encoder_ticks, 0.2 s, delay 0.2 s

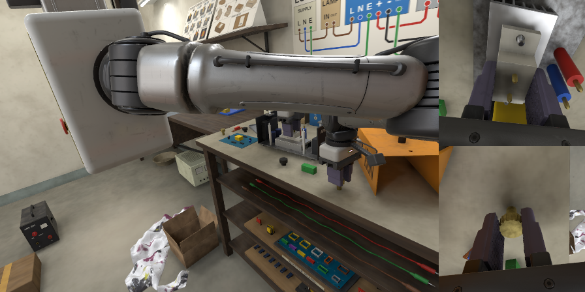R joints 76 60 -100 111 75 -72 -30, 451 -311 37, 0 0 -100, -100 10 0, 22. L joints 75 4 -87 64 76 -85 -27, 589 -38 73, 0 0 -100, 100 4 0, 33. Torso joints 318. Base. Camera -73 -613 395, 47 80 -37, 82 -55 -16
2912,2728,908,3311,2896,1230,1706,22,2903,2092,1057,2779,2910,1077,1741,33,318,0,0,2048

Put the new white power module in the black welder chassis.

2912,2728,908,3312,2896,1230,1706,0,2897,2089,1055,2772,2905,1084,1739,0,318,0,0,2048
